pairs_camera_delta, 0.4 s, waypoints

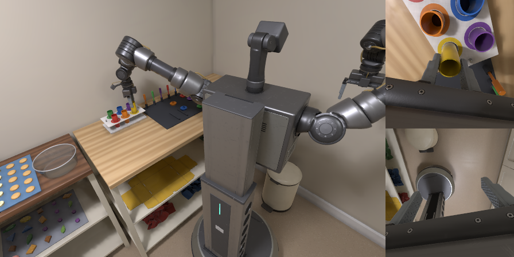R 717 -127 911, 7 81 59, 77 33 -54, 110. L -385 -157 1328, 7 80 59, -3 -59 81, 35. Base. Camera 754, -7 -81 -59

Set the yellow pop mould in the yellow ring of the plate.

R: position x=+0 y=+0 z=+0 | L: position x=+2 y=+28 z=+21 rotation rx=+0.0 ry=+0.1 rz=+0.0 grip=-6 | base forward=+0 left=+0 turn_left=+0.0
